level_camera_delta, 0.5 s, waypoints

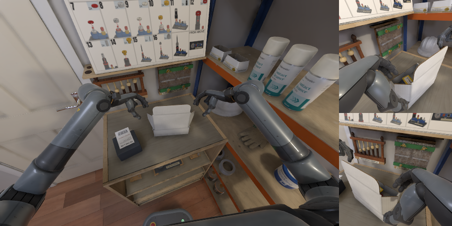R 154 423 428, -50 85 -16, -34 -3 94, 62, tips 17 7 124, 27 86 125, 6 86 124, -13 40 66. L -135 423 411, 51 85 -12, -24 1 -97, 62, tips 17 -7 123, 27 -85 124, 6 -86 124, -13 -40 67. Base. Head -7 47. Camera 654, 0 73 68, 100 0 0

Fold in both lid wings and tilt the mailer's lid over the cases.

R499524492502583529499t500500500i500500500m500500500r500500500 L502521491505417472499t500500500i500500500m500500500r500500500 B500500500
